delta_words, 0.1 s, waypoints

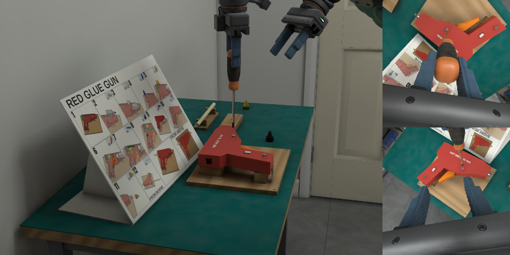R 219 305 1308, -61 70 -36, -46 5 88, 50. L 94 317 1280, 0 100 1, 20 1 -98, 29. Base. Camera 594, -1 36 93, 100 3 0

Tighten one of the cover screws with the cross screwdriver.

R right 0 tipaway 0 L up 1 ccw 23 close 12 B500500500
